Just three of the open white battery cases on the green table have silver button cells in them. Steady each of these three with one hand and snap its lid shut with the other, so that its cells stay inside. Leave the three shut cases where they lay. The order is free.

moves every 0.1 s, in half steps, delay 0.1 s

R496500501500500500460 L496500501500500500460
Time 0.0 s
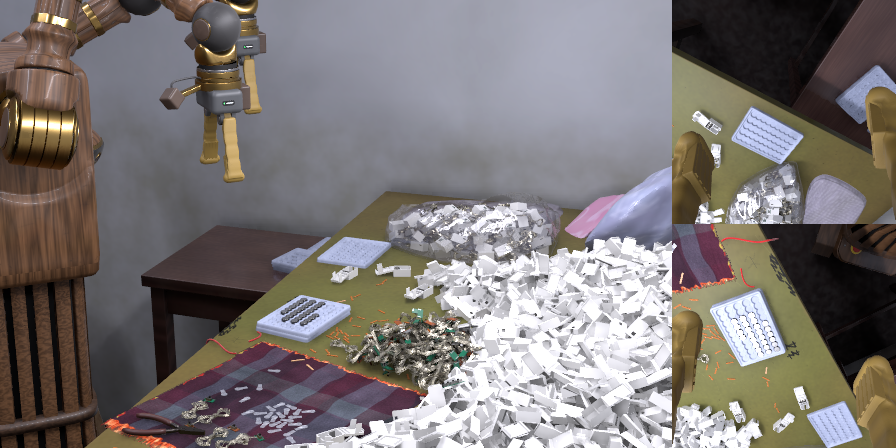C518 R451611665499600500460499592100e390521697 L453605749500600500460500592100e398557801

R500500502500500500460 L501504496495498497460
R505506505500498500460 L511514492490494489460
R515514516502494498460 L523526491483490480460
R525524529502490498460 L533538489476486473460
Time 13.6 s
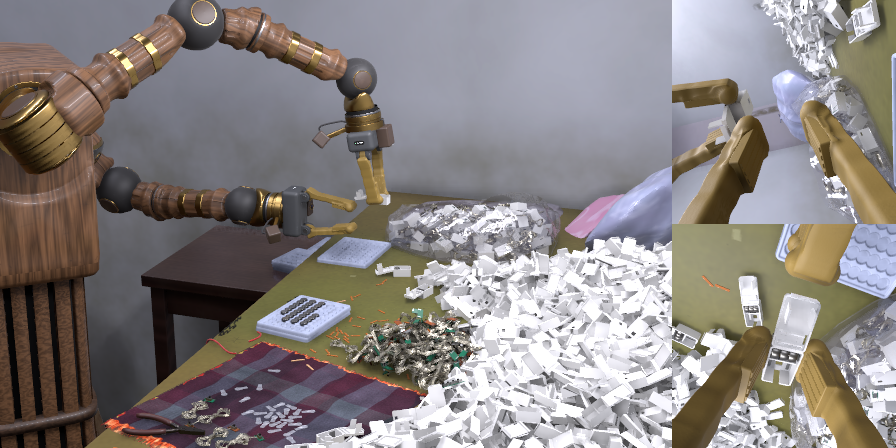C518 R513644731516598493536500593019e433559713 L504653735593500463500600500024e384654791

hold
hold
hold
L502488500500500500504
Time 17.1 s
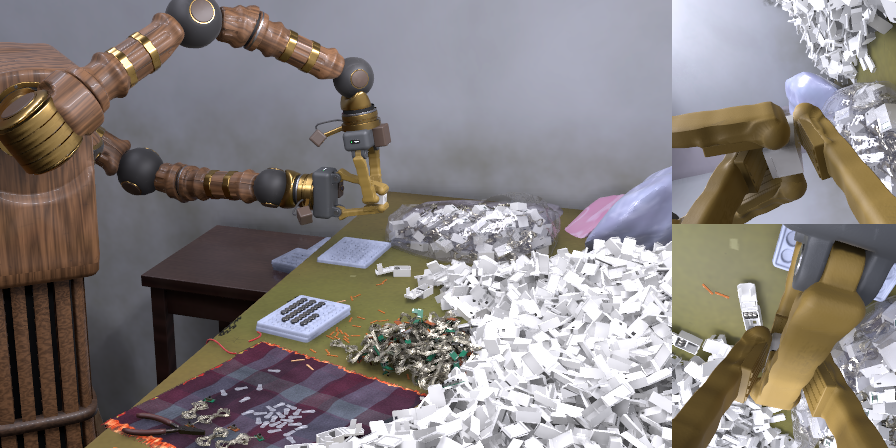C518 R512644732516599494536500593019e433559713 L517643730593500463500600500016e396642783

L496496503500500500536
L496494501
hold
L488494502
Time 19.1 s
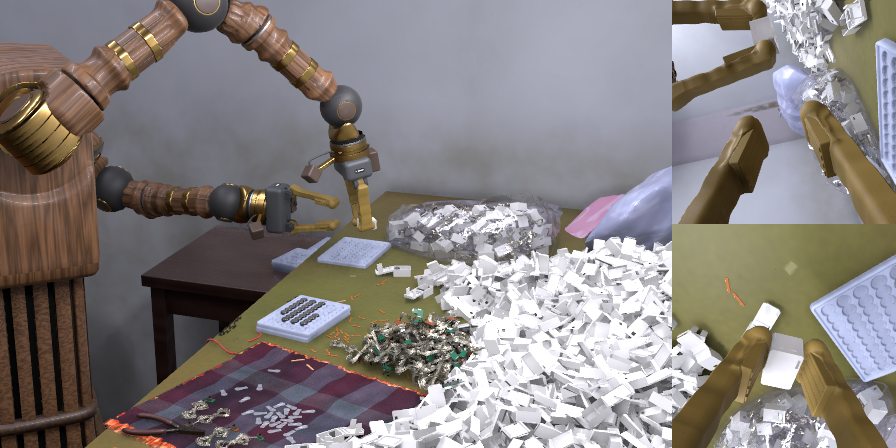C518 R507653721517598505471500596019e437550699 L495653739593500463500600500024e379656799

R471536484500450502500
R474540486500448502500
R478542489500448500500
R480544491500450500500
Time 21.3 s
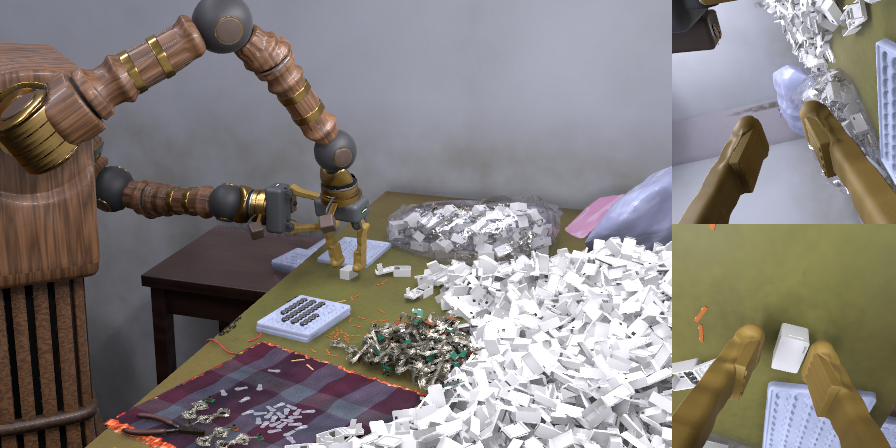C518 R501667714510598515416500555028e447555682 L495653739593500463500600500024e379656799

R597478407500506500500 L498498498
R603492404500506500500
R594498411
R578502424498506498500
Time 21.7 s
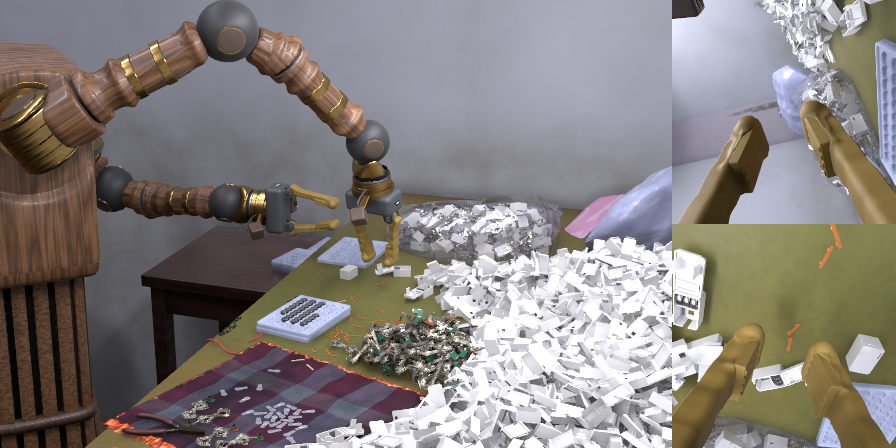C518 R516662701510598515418499557028e451559672 L495653739593500463500600500024e379656799

R556502443
R535500462
R517498479
hold
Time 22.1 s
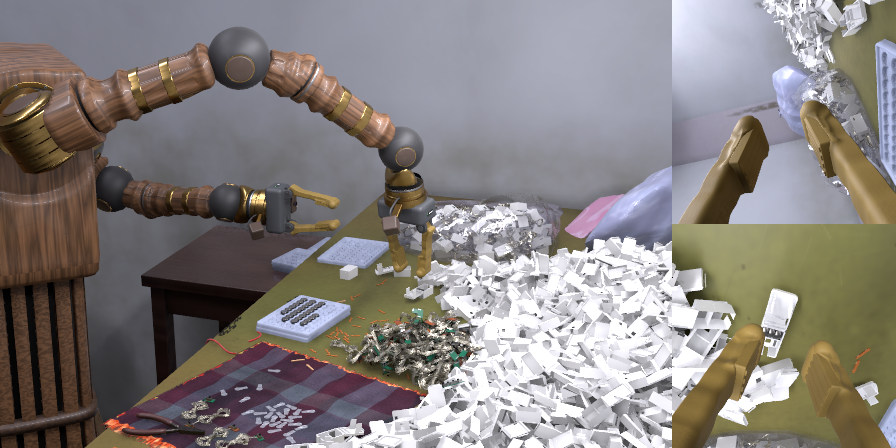C518 R527663691510599514419500559028e455568667 L495653739593500463500600500024e379656799

hold
R495498497
hold
hold
hold
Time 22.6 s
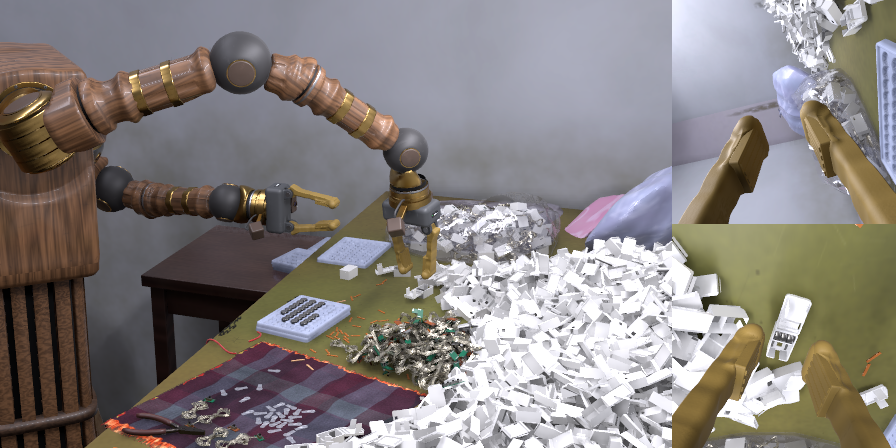C518 R528663689510599514420500559028e455569667 L495653739593500463500600500024e379656799

hold
R496498501
hold
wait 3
R497506505
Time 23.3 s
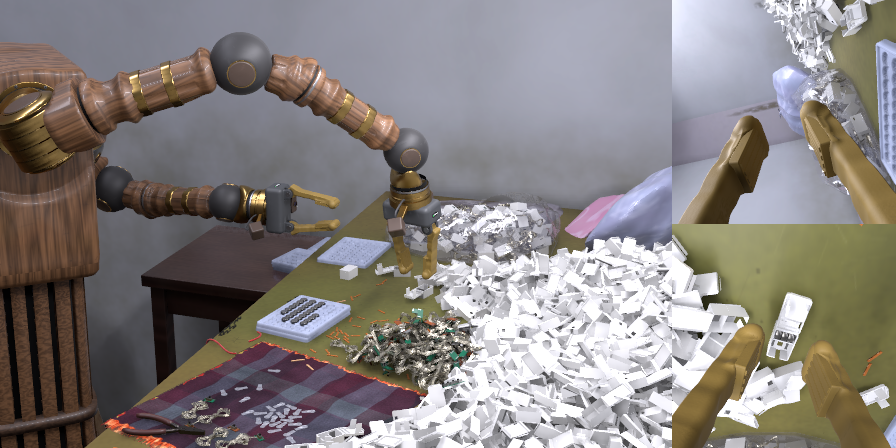C518 R529663690510599514420500559028e455569667 L495653739593500463500600500024e379656799

R500516510500502500500
R502530516500504500500
R503542520500506500500
R502546516
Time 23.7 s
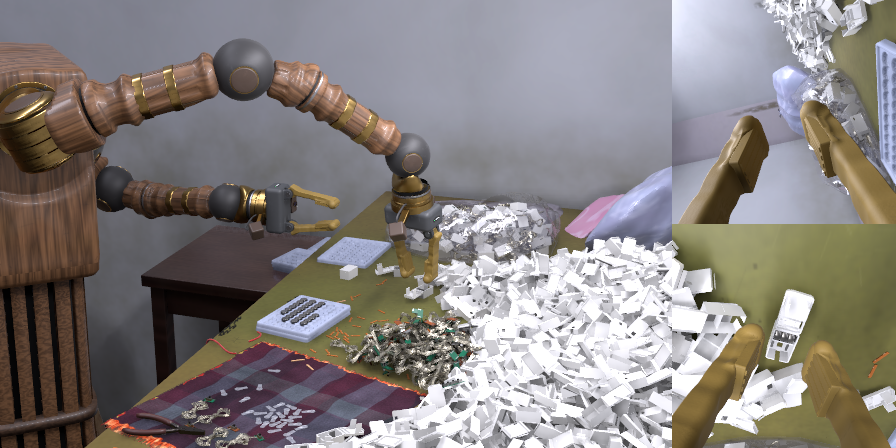C518 R530667692510599513421500561028e457573669 L495653739593500463500600500024e379656799

R502542512
R499530506
R497518505
R494508501
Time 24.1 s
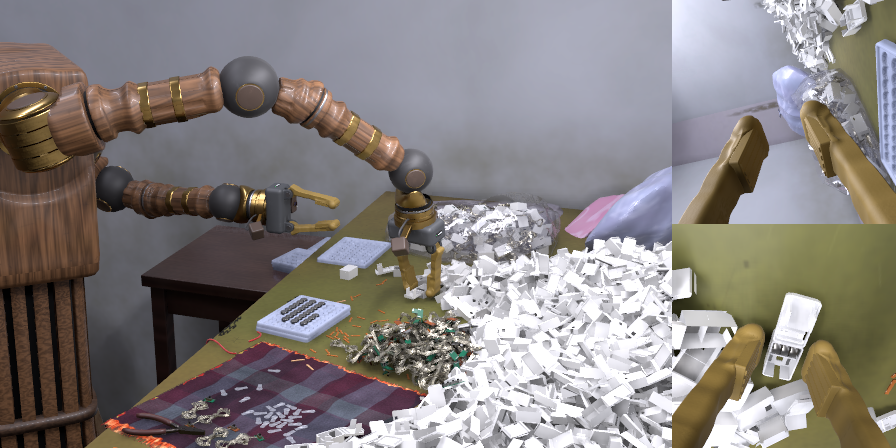C518 R531673694510599513421500562028e458579671 L495653739593500463500600500024e379656799

hold
hold
R491498497500500500486
hold
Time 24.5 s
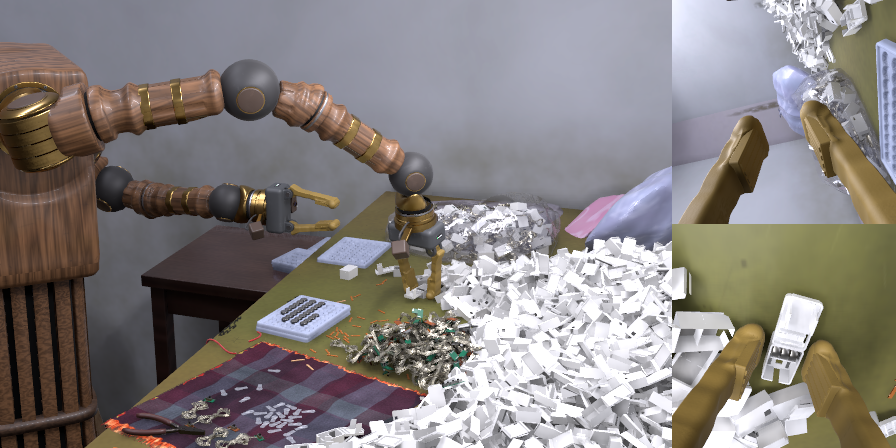C518 R531674694510599513421500562028e458580672 L495653739593500463500600500024e379656799

hold
hold
hold
R493498497500500500494
hold
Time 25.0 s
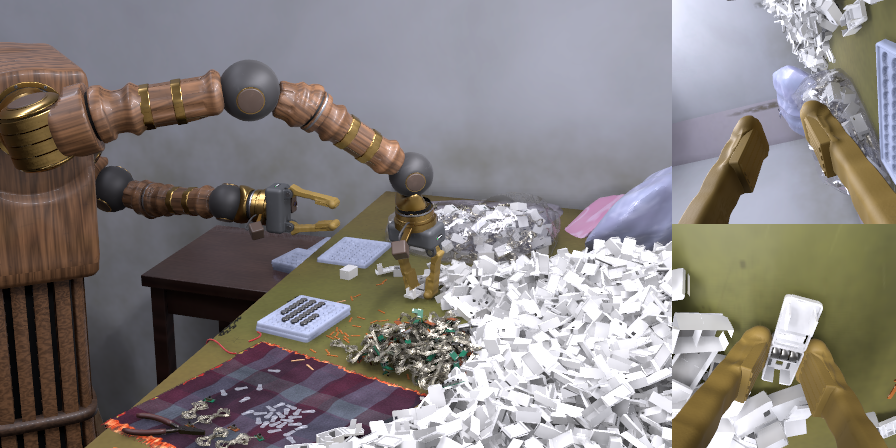C518 R531674694510599513421500562019e458580672 L495653739593500463500600500024e379656799

hold
hold
R491486497
R491474497500502498500
R492452499500514498500
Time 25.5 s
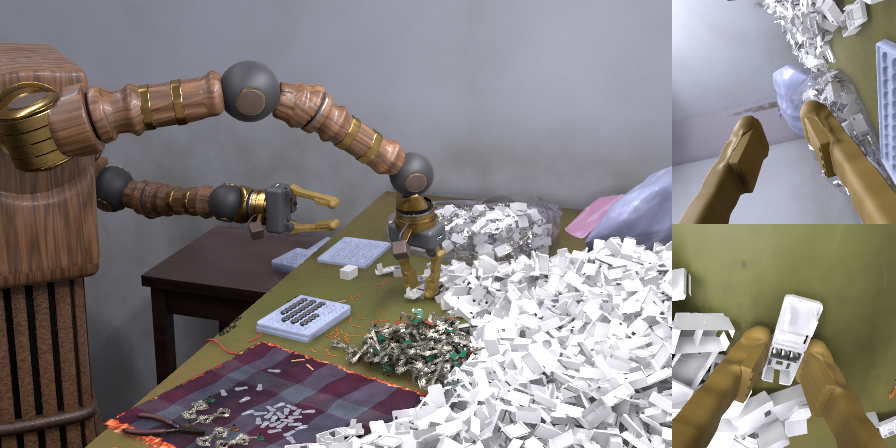C518 R531674694510599514421499561019e458580672 L495653739593500463500600500024e379656799

R492438503500528498500
R490430514500538500500
R487430522500544500500
R485434533500548500500
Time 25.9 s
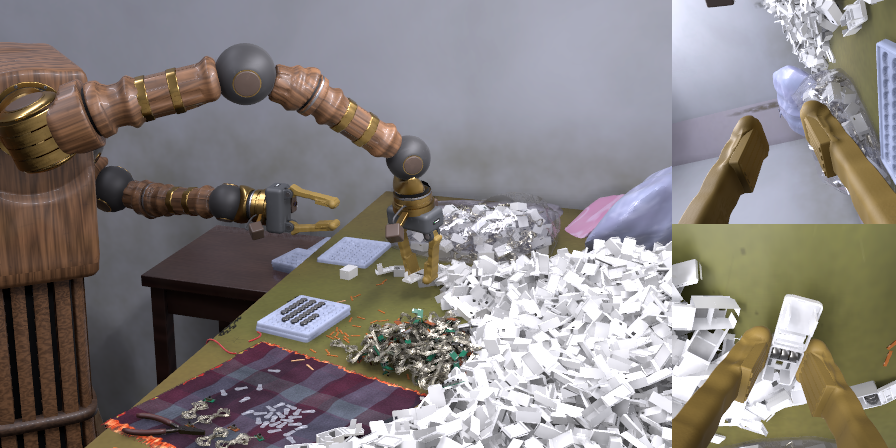C518 R531666695512598512429500570019e456573672 L495653739593500463500600500024e379656799

R482440539500550500500
R481448547500550500500
R478454554500550500500
R476460558500550500500
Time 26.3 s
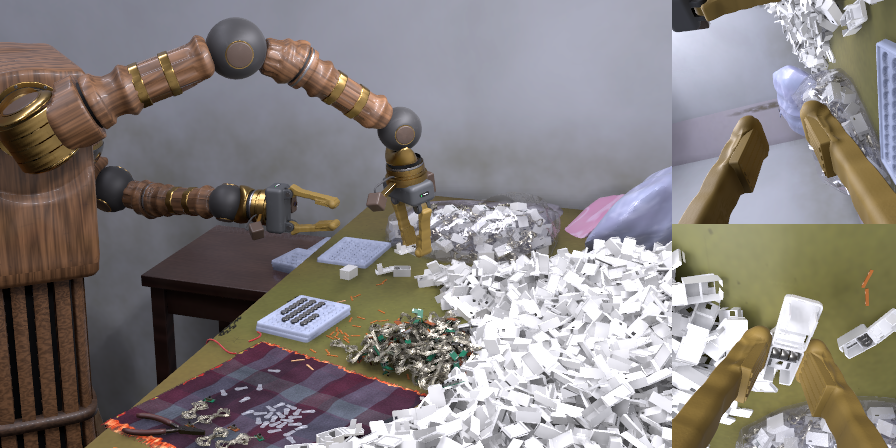C518 R529656701515598509451500587019e452564679 L495653739593500463500600500024e379656799

R475464560500548500500
R475470562500548500500
R475472564500548500500
R473474565500550500500
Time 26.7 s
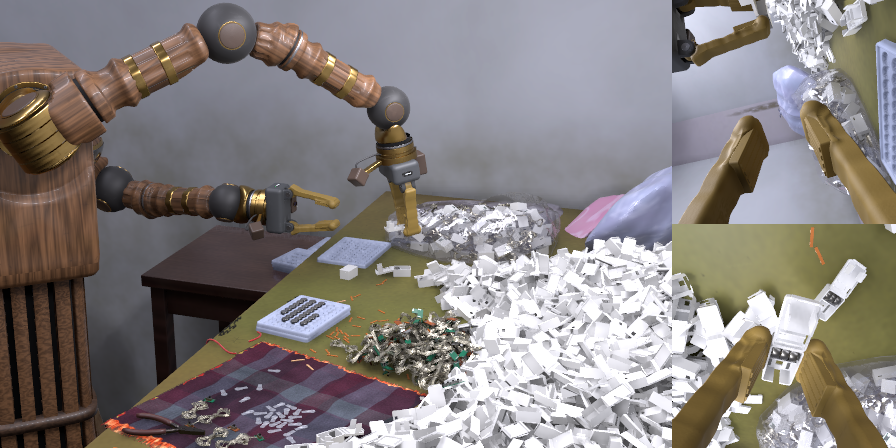C518 R526650712517599503479500598019e447560692 L495653739593500463500600500024e379656799

R469474563500550500500
R465476562500550500500 L505498495
R461476561500550500500 L517498491
R456480555500550498500 L534498485
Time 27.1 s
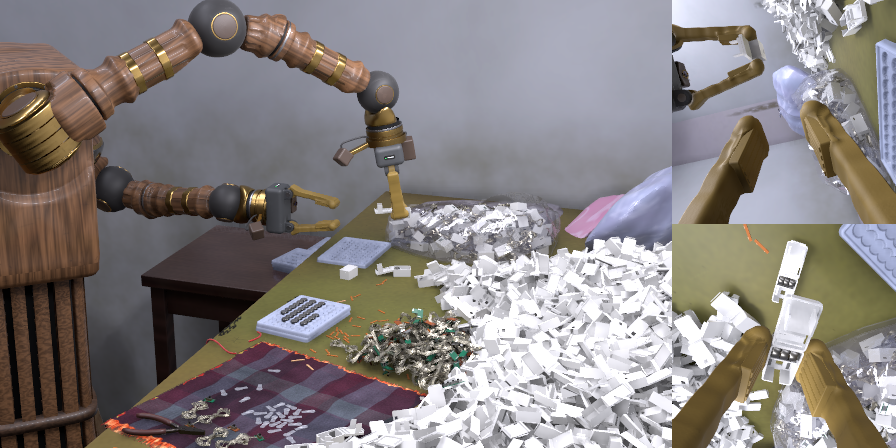C518 R522646723517599498507500600019e442560702 L496653739593500463500600500024e379656798

R451484550500548500500 L546500481
R451488538502538500500 L542500482
R457492525502528500500 L530500485
R470496513 L515498492
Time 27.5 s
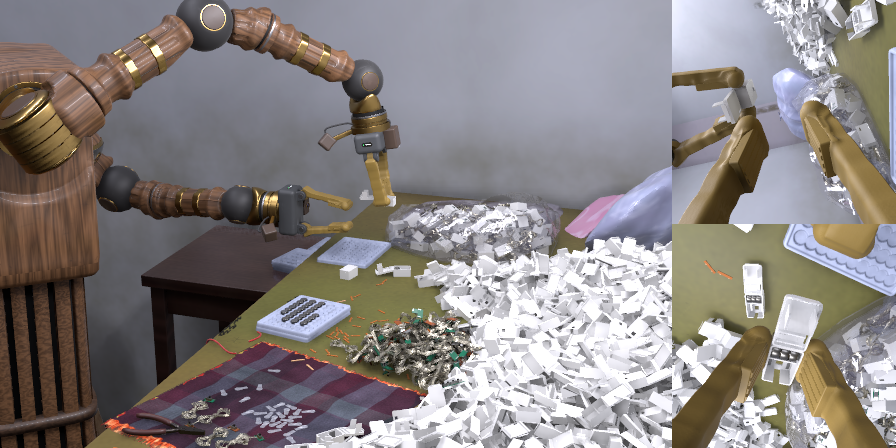C518 R516644730516598495530500595019e437559708 L502653736593500463500600500024e383654793

R482498505500508500500
hold
hold
hold
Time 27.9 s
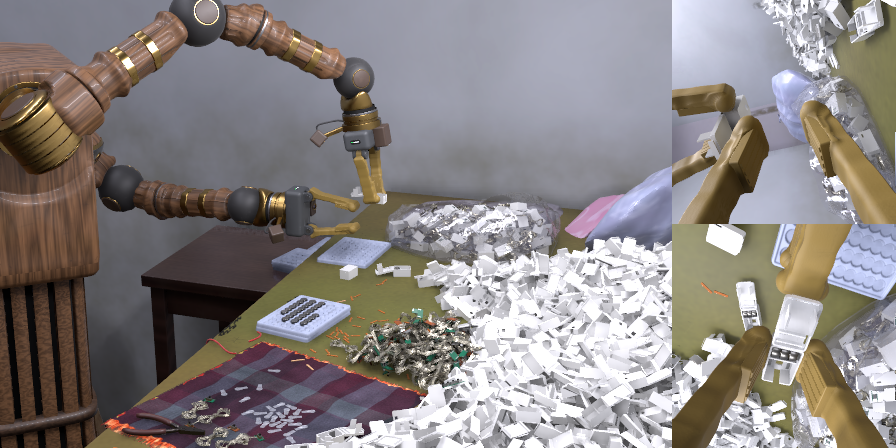C518 R513644732516598494537500593019e435558710 L504653735593500463500600500024e385653791

L500490498502500500504
L502482498502500500512
L500472500
L496464501500500500507
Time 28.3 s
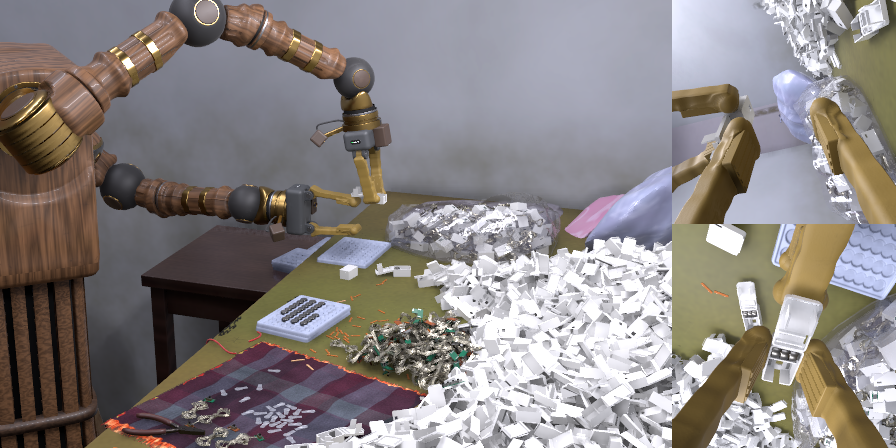C518 R513644732516598493537500593019e435558710 L505651735593500463500600500036e386652792

L498456500
L504452497
L515452494
L526458486
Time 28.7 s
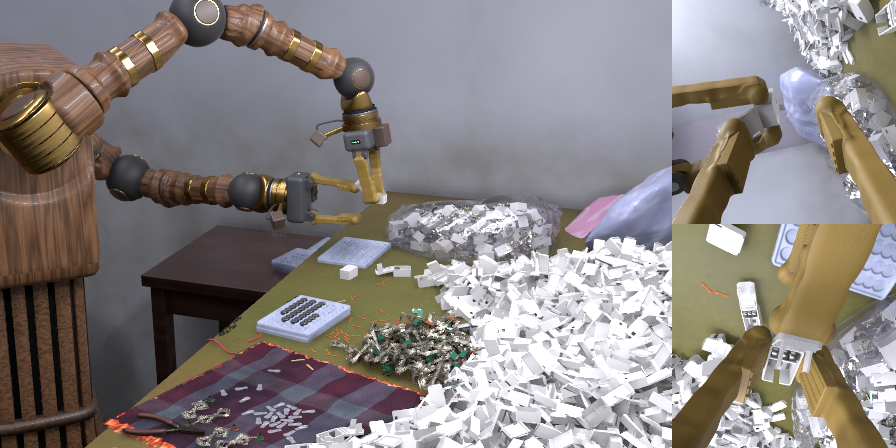C518 R513644732516598493537500593019e435558710 L506645735593500463500600500043e389647795

L536470483
L542482482500500500496
L542494482
L538502484500500498488
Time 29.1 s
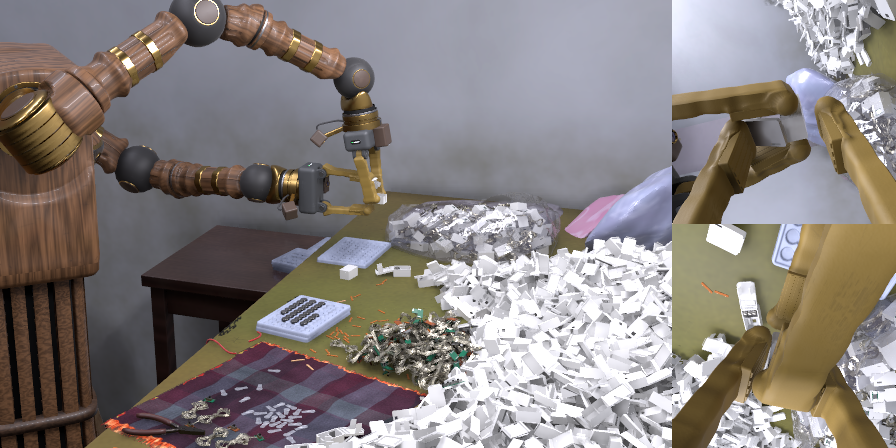C518 R513644732516598493537500593019e435558710 L512641732593500463500600500039e393643792

L526506486
L515508492
L505504495
hold
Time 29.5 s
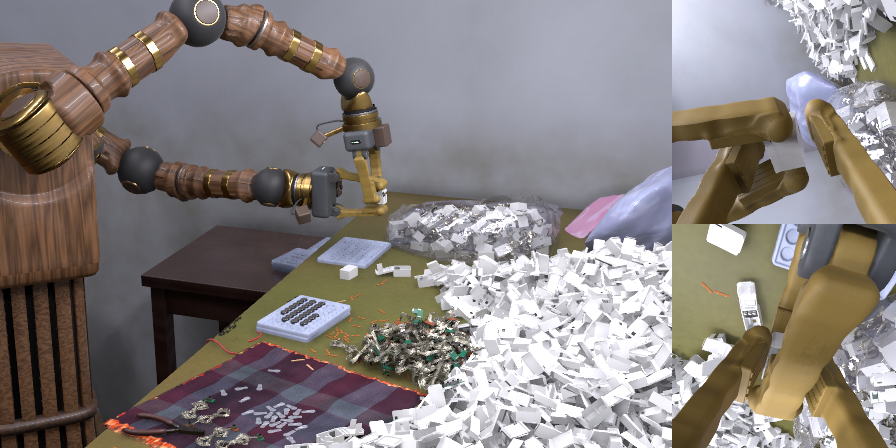C518 R513644732516598493537500593019e435558710 L517643730593500463500600500030e396642785

hold
L496494501500500500479
hold
hold
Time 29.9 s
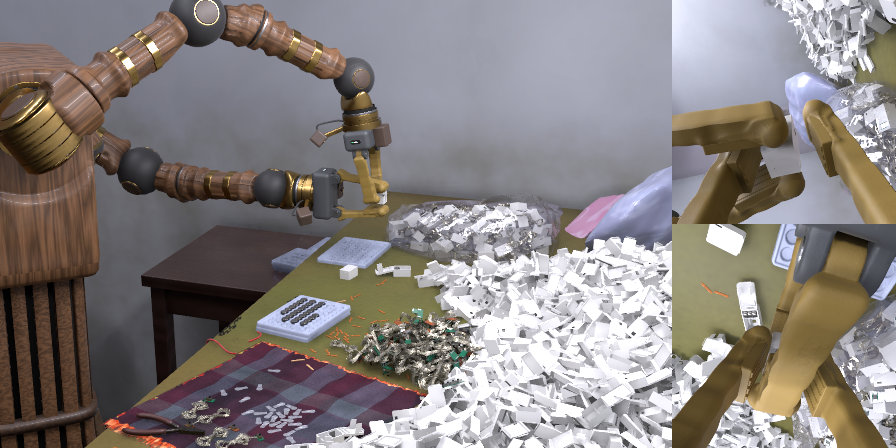C518 R513644732516599493537500593019e435558710 L517643730593499463500600500021e396642784

hold
R495496497
hold
L494496503502498500493
hold
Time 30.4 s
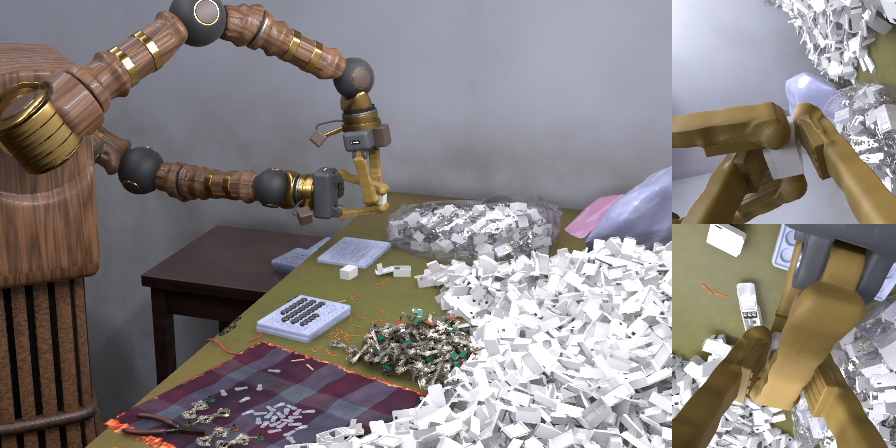C518 R512644732516599493537500593019e435558710 L517643730593500463500600500015e397642784

hold
hold
L494496503500500500500
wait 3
L494496503500500500540
L494496503500500500540
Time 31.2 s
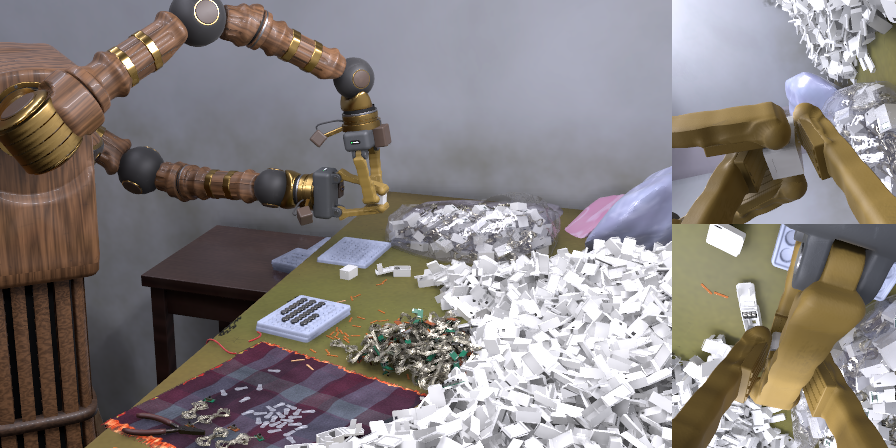C518 R512644732516599494536500593019e435557710 L518643730593500463500600500015e397642784

L494496503500498500540
L494494501500500500539
hold
hold
